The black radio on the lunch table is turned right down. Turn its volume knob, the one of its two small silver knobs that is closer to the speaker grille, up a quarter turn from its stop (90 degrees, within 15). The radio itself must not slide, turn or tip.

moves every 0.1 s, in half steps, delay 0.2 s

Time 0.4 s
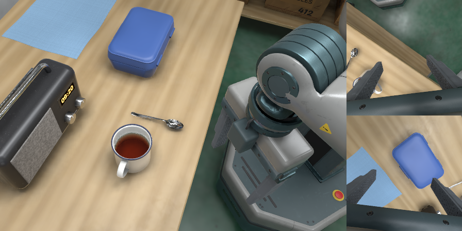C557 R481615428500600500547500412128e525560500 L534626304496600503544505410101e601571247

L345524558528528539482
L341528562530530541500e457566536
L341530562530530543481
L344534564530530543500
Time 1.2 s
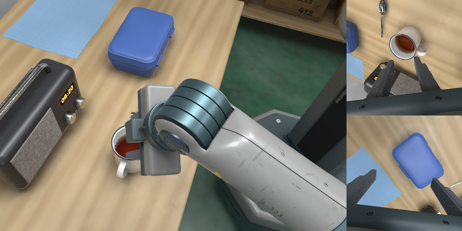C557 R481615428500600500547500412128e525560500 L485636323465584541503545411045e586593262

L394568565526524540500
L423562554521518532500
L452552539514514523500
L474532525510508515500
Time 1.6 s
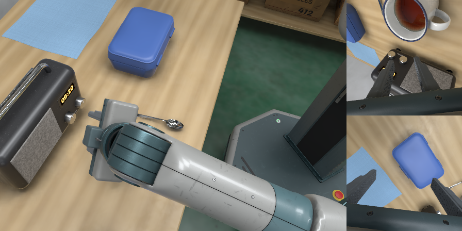C557 R481615428500600500547500412128e525560500 L466647334456568559479556420045e579608276

hold
L498504504
hold
hold
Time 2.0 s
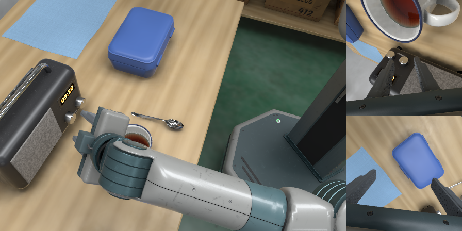C557 R481615428500600500547500412128e525560500 L462651337455563563473558423045e577613281

hold
L504498500
L502500502500500500493
L492508517
L479518532500500500496
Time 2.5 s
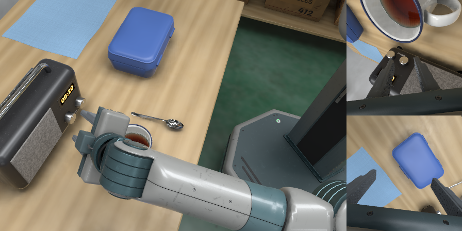C557 R481615428500600500547500412128e525560500 L462651337454563563472558423038e577613281

L470530545
L469536547
L476532539
L484524526
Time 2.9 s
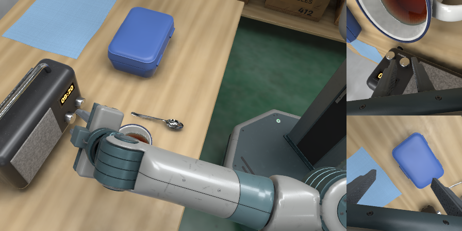C557 R481615428500600500547500412128e525560500 L457656343455563563472558423034e573614289

L493512513500500502500
hold
hold
hold
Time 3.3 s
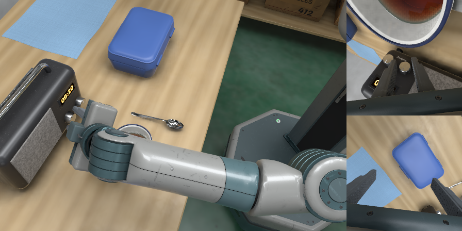C557 R481615428500600500547500412128e525560500 L455659347455562564472558423034e571614294

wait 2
L506496499
L506494499
L506494499
L506494499
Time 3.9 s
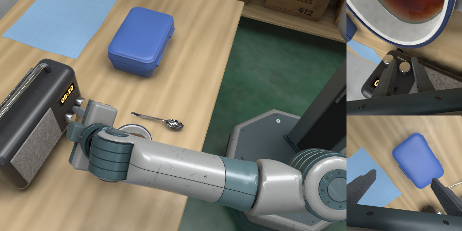C557 R481615428500600500547500412128e525560500 L455659347454562564472558423034e571614294

hold
hold
hold
hold
L504498498500500500489
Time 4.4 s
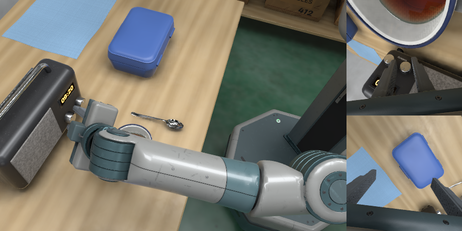C557 R481615428500600500547500412128e525560500 L455659347454562563472558423034e571614294

hold
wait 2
L502496498498500500500
L502496498494500503500e494490503
L502498498488500505500e496486496
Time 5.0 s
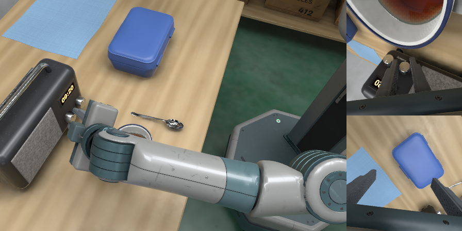C557 R481615428500600500547500412128e525560500 L455659347455563563472558423026e571614294

L502498498479500510500
L502498496469500513500
L502498496461500516500
L502498496457500516500
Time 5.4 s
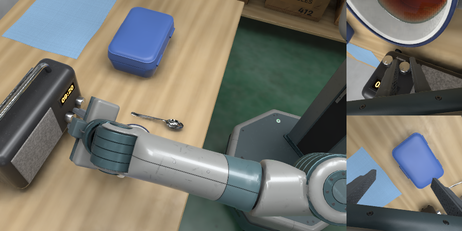C557 R481615428500600500547500412128e525560500 L455659346452567556470548417026e572612291

L502498496456502519500
L502498496456502519500
L502498496457502516500
L502498496457502516500
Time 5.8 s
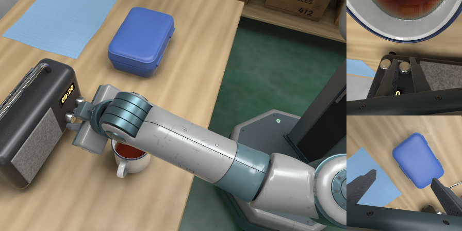C557 R481615428500600500547500412128e525560500 L455659346445575538467522408026e571607288

L502498496457502516500
L502498496455502517500
L502498496455502517500e486472520
L502498498455502517500
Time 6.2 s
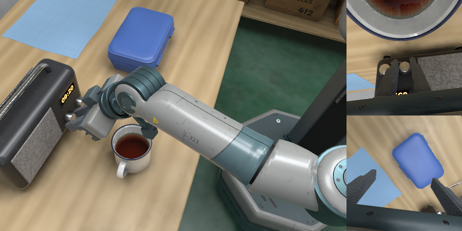C557 R481615428500600500547500412128e525560500 L455659345438576518466495406026e570602289

L502498498457502516500
R502496500 L502498498457502516500
L502496498457502514500
L502496498455502515500
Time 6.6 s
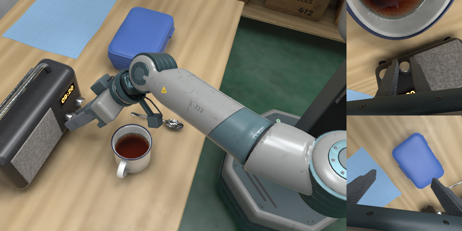C557 R481615428500600500547500412128e525560500 L455659345431572499468468411026e568598292

L502496498455502515500
L502496498455502517500
L502496498455502517500e485498548
L502496498455500515500
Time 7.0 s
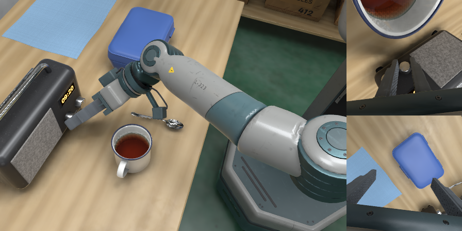C557 R481615428500600500547500412128e525560500 L455659344425563482472444422026e565597298

L502496498459500514500
L502496500463500512500
L502496500471502511500
L502496500479502506500
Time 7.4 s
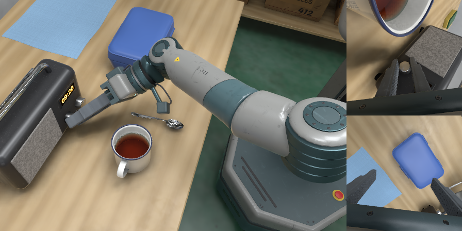C557 R481615428500600500547500412128e525560500 L454658344420550467478424439026e563598305

hold
hold
hold
L504498502500500500510
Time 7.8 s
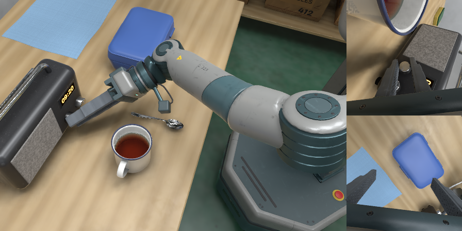C557 R481615428500600500547500412128e525560500 L454658344418544463480418446026e563598308

L504498502500500502505
hold
hold
L504498498500500500500
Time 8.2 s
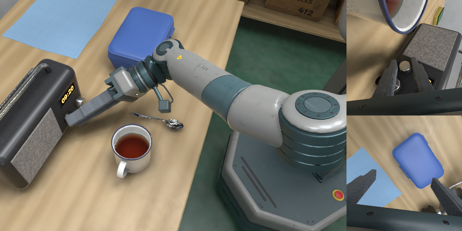C557 R481615428500600500547500412128e525560500 L454658344418544463480418446031e563598308

L508496499
L515492505
L527484509
L540476516e499482492
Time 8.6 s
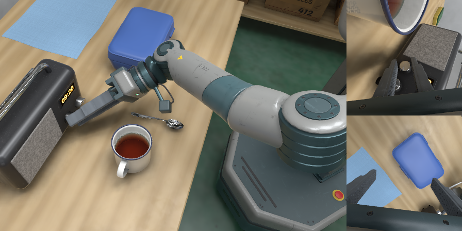C557 R481615428500600500547500412128e525560500 L455658344418544463480418446031e563598308

L557468522e501478486
L569462527500500500528e500472484
L577458530e501476486
L577456530e501474488
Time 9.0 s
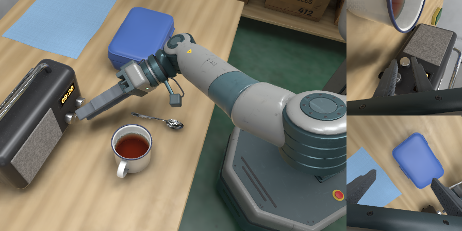C557 R481615428500600500547500412128e525560500 L463654348418544464480418446043e563595305

L565464526e499478494
L548474517
L527484509
hold
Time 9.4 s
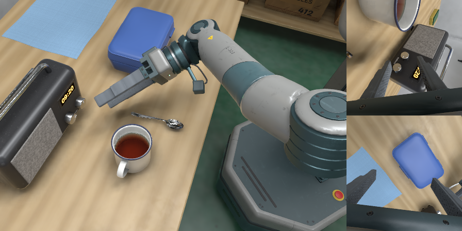C557 R481615428500600500547500412128e525560500 L474648352418544464480418446059e563591303

hold
hold
hold
hold
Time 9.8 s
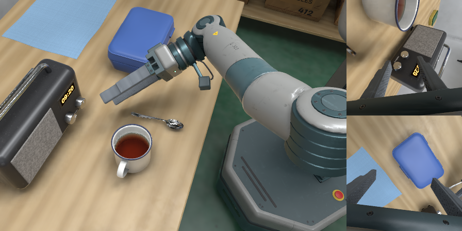C557 R481615428500600500547500412128e525560500 L475647353418544464480418446059e563590303

hold
hold
hold
hold
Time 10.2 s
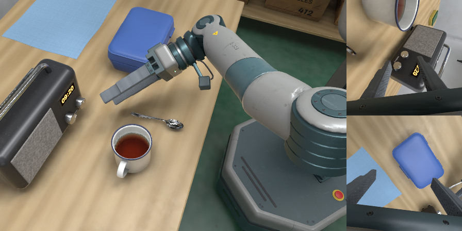C557 R481615428500600500547500412128e525560500 L475647353418544464480418446059e563590303

hold
hold
hold
hold
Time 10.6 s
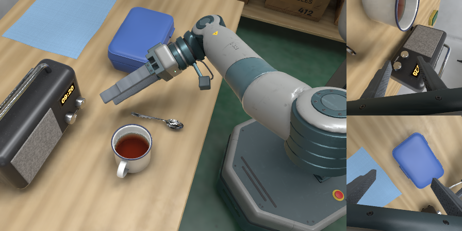C557 R481615428500600500547500412128e525560500 L475647353418544464480418446059e563590303

done
